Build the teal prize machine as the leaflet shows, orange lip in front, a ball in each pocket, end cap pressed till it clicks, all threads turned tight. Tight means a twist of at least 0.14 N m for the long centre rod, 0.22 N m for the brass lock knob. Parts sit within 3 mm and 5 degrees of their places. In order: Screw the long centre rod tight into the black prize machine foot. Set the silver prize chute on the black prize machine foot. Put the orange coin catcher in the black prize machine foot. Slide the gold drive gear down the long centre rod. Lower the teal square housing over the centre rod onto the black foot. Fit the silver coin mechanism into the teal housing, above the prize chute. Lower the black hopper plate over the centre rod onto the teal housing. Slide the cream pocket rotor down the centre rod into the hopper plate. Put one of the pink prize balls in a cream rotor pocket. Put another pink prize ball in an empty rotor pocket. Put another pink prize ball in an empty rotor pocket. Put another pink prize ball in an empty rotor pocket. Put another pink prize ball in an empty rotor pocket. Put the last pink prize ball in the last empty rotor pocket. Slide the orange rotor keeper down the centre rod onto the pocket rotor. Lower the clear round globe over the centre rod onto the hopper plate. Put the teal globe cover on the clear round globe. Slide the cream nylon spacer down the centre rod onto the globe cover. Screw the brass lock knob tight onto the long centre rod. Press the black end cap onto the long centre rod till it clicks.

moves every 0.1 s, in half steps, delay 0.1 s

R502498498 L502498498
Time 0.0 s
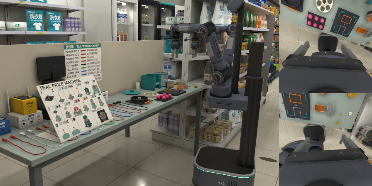C513 R624555854500600500536500593110e700494834 L570550777500600500536500593110e617495714

R502494498 L502494498
R502486498e500486500 L502486498e500486500
R502472498e500470500 L502472498e500470500
R502460500e500460500 L502460498e500460500
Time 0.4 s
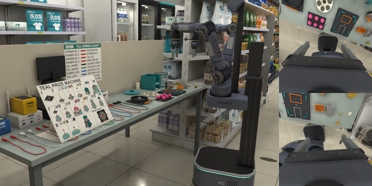C513 R624552854500600500536500593110e700491834 L570547777500600500536500593110e617492714

R502450500e498458502 L502450498e500458502
R500446498e498458502 L500446500e500458502
R500452498e498460500 L500454500e498460502
R502456498e500460500 L502458498e498460500
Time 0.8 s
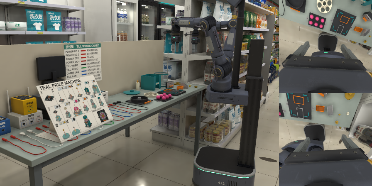C513 R624541854500600500536500593110e700482834 L570537778500600500537500593110e617483714

R502458498e500458500 L502458498e500458500
R502460498e500458500 L502458498e500458500
R502460498e500458500 L502458498e500458500
R502458498e500460500 L502458498e500458500
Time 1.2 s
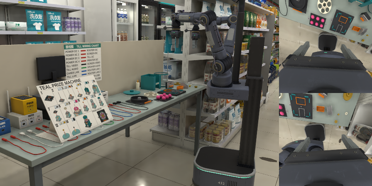C513 R624532854500600500536500593110e700473834 L570528777500600500536500593110e617474714

R502458498e500458500 L502458498e500458500
R502458498e500458500 L502458498e500458500
R502456498e500458500 L502456498e500458500
R502460498e500460502 L502462498e498460500
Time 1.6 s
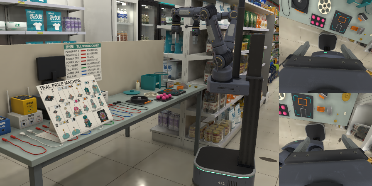C513 R624523854500600500536500593110e700463834 L570519777500600500536500593110e617465714

R502472498e500460502 L502472498e498460498
R502486498e498474500 L502484498e500474500
L502496498
hold
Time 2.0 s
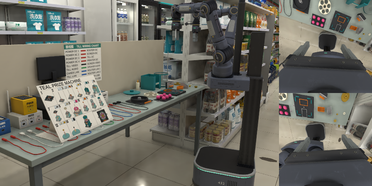C513 R624520854500600500536500593110e700458834 L570515777500600500536500593110e617459714

hold
hold
hold
B505500497
B515501491
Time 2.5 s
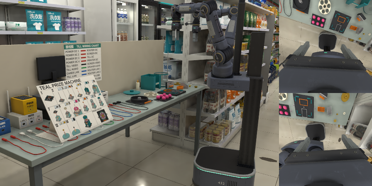C513 R625519854500600500537500593110e700458834 L570515778500600500537500593110e616459715

B529502484
R494500502 B542502477
B552502471
B558502468
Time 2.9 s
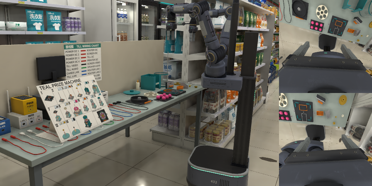C513 R615519863500600500543500590110e689458838 L556515790500600500543500590110e598459724

B561502466
R502498498 B561502465
B557502468
B550502472
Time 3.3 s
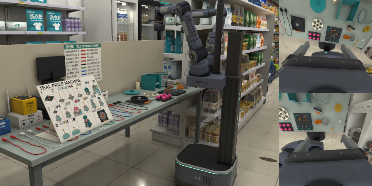C513 R601519879500600500551500586110e673458846 L535515812500600500551500586110e571459742

B540502478
L506496496 B527501485
B513501493
hold
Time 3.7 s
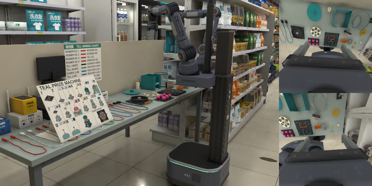C513 R595519886500600500555500583110e666458849 L526515823500600500556500583110e559459751

hold
hold
hold
hold
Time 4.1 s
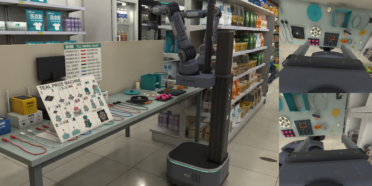C513 R596519886500600500555500583110e665458850 L527515823500600500556500583110e558459751

hold
hold
R496502516500492500460 L502486498498488498460
R486506536500482500460 L496474496498472496460
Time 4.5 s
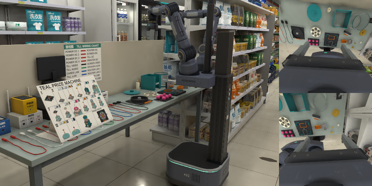C513 R595519887500600500553500585110e664458851 L527514822501600499553500585110e558459752

R478510558500474500460 L478472494498460494460
R474510570500466500500 L462476488496450490460
R472510576500464500460 L450484486496444490460
R472512580502462500460 L442490484498440490460
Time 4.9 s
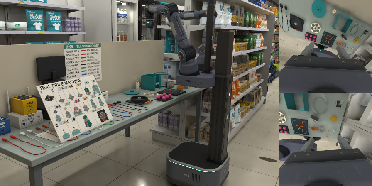C513 R589522902501600499532501595070e655460860 L519509821507600498520500598069e556461756

R472512578502462502460 L442494486500440488460
R472512578502462502460 L442498486500438488466
R472512580502462500466 L440498486502438490500
R472514578502464500500 L440498488504440490500
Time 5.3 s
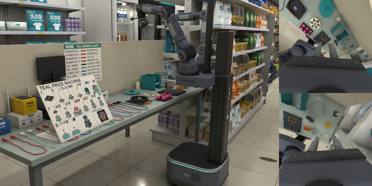C513 R583525920500600499504501600033e645464872 L506508818515599504474500596021e550464759

R472514576502464500500 L440498488504440490500
R472514576500462500500 L440500488506440490500
R470518578500462502500 L440500488508440492500
R472524574502462502500 L438500488508440492500
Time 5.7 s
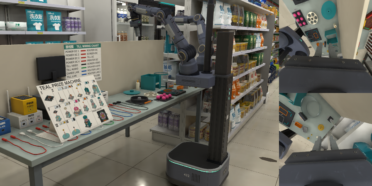C513 R576529937500600499476501597028e634474884 L492508816518597516434500575021e544468761

R480534554502466500500 L438500490508440492500
R488544532502472500500 L436500488510440494500
R496544514502482502500 L436498488510440496500
R500536502 L436498488510440498500
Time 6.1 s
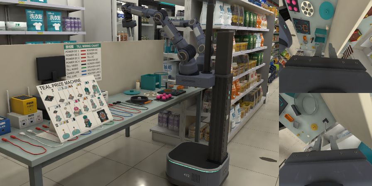C513 R573537946500600500457500590028e629481890 L478508814513595530408500539021e538472760

R502522498 L434500488512438498500
R502506498500500500500 L434500488512440498500
L434500488512440500500
L432500488512440502500
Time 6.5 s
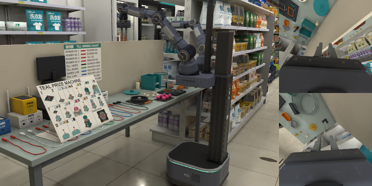C513 R573540946500600500456500590028e629481890 L464509812498591540400501494021e535474759

L432498484512440504500
L432498484510440506500
L432498484510440506500
L432498484510440506500
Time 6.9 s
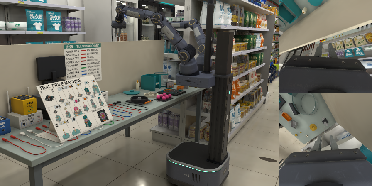C513 R573540946500600500456500590028e629481890 L448509809476588542413500450021e535474759

L434500482508442508500
L438500484508444510500
L452498486506458508500
L470496490504472506500
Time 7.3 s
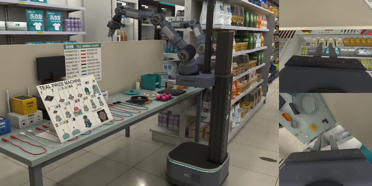C513 R573540946500600500456500590028e629481890 L435509806457584534439500421021e534476762

L486498494502486502500
L498498498500496502500
hold
hold
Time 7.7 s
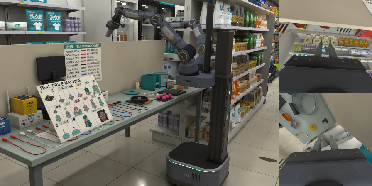C513 R573540946500600500456500590028e629481890 L433509805454583531444500417021e534476764

L502500496500500500500
hold
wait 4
R502498496 L504496498
L504496496
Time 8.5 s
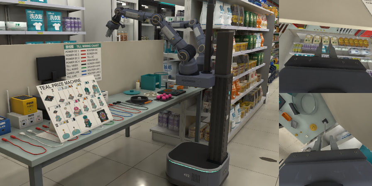C513 R573540945500600500456500590028e629481890 L433509805454583531444500417021e534476763

L504498496
hold
hold
R504516496
R506536494
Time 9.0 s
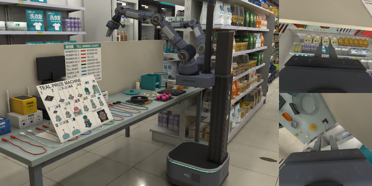C513 R573541945500600500456500590028e630481890 L433509805454583531444500417021e534476763

R506550496
R504554498
R502556498
R502552498
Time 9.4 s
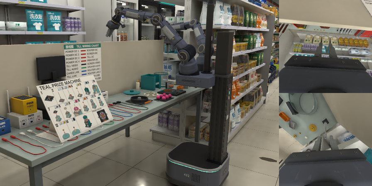C513 R574552945500600500456500590028e631482892 L433509805454583531444500417021e534476763

R500542498
R500528498
R502512498
hold
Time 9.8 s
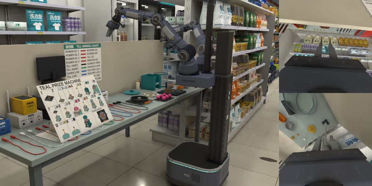C513 R574560945500600500456500590028e630483893 L433509805454583531444500417021e534476763

hold
R500496498502500500472
hold
R502498498500500500500
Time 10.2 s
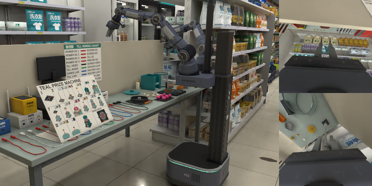C513 R574560945500600500456500590028e630483893 L433509805454583531444500417021e534476763

hold
hold
hold
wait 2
R500476498 L522500496498512496500
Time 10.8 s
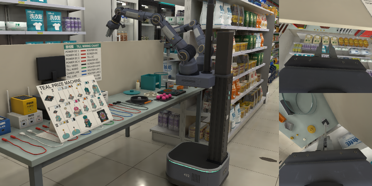C513 R574560945500600500456500590007e630483893 L433509805454583531444500417021e534476763

R502454498 L542500492494526492500
R502434496 L564500484490538488500
R506424492 L582504482486550486500
R516426478 L590508480482556486500
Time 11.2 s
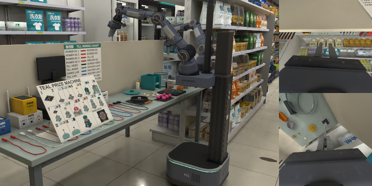C513 R574550945500600500456500590007e631480890 L443509803467587535427500431021e537472758

R528438466500498500500e532470476 L588514480482556488500
R528454466500488500500 L584526480480558490500
R522470476500478500500 L576538482480558492500
R520476478500470500500 L560554484478556492500
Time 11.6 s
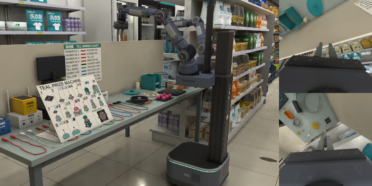C513 R579539939500600500451500587007e637474886 L461514799488594532405499468021e542468754

R520476474500466500500 L546568486478556494500
R522476474500464500500 L532576486478556498500
R522474474500462500500 L522580488478558502500
R522474474500464500500 L512580490478556504500
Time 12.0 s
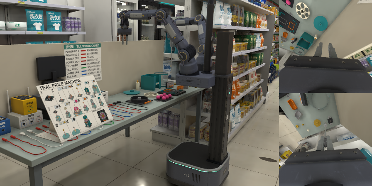C513 R583534934500600500430500572007e643471881 L470529797501598518400500510021e541469755

R522476472500464500500 L508580492478556506500
R522476474500464500500 L504580492480556508500
R520476476500468500500 L502580492482556510500
R516482480500474500500 L500580492482556512500
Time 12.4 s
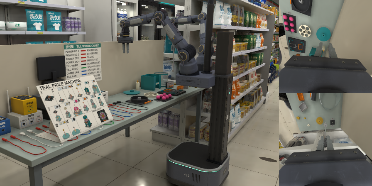C513 R587529929500600500413500550007e647467877 L471547796501600501414500550021e538471759

R512486488500482500500 L498576494484556514500
L496576496486556516500
R502496496 L496572496488552516500
L498554498492538514500
